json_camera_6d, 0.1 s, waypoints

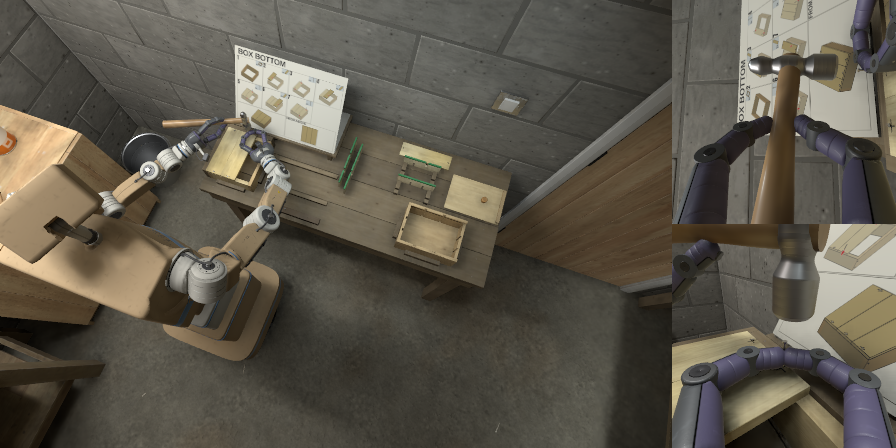R -346 -361 1492, -56 -78 29, 83 -53 17, 0, tips 0 -6 130, 0 6 130. L -419 -373 1401, 79 -61 8, 8 22 97, 15, tips 0 16 145, 0 -16 146. Base. Camera 1385, -1 -31 -95
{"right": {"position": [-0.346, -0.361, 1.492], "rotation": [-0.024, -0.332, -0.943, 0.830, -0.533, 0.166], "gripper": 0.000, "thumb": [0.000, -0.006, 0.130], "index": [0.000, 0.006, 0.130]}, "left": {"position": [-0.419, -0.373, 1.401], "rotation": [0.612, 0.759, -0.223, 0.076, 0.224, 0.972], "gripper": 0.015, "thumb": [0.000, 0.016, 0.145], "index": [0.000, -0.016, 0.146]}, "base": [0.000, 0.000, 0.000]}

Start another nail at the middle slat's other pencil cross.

{"right": {"position": [-0.348, -0.361, 1.495], "rotation": [-0.015, -0.322, -0.946, 0.831, -0.531, 0.167], "gripper": 0.000, "thumb": [0.000, -0.004, 0.128], "index": [0.000, 0.000, 0.127]}, "left": {"position": [-0.415, -0.384, 1.369], "rotation": [0.612, 0.748, -0.257, 0.153, 0.207, 0.966], "gripper": 0.001, "thumb": [0.000, -0.010, 0.131], "index": [0.000, 0.022, 0.123]}, "base": [0.000, 0.000, 0.000]}
